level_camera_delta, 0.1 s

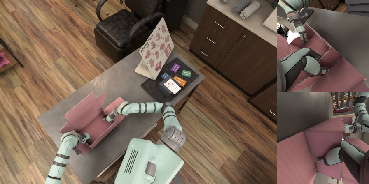R -172 1229 436, -45 79 41, -67 -1 -74, 0, tips 13 36 104, 17 45 105, 1 44 104. L -294 1223 257, -13 98 -15, -66 -20 -72, 1, tips 12 -29 105, 18 -42 104, 3 -44 106. Base. Camera 1252, 4 89 46, 100 -4 0

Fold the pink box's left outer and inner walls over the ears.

R500504500501499502501t505533479i499478488m503490494 L500501500500500500504t500501499i500498500m500496500 B500500500
